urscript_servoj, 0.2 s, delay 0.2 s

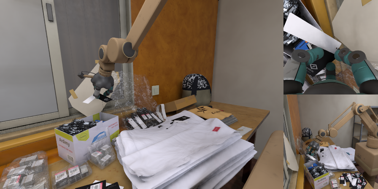R joints -3 47 128 1 55 46, 783 39 264, 58 4 -82, 60 -70 39, 30, tips 0 -27 120, 17 10 117, -24 14 121. Torso joints 154. Camera 134 272 371, 77 -61 -18, -62 -78 -3
servoj([-0.0460, 0.8131, 2.2365, 0.0204, 0.9563, 0.8026])
rq_move(198)
set_thumb([0.000, -0.027, 0.120])
set_index([0.017, 0.010, 0.117])
set_middle([-0.024, 0.014, 0.121])
set_torso([0.154])

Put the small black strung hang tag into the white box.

servoj([-0.0461, 0.9305, 2.3619, 0.0201, 0.9578, 0.8035])
rq_move(226)
set_thumb([0.000, -0.022, 0.118])
set_middle([-0.018, 0.010, 0.117])
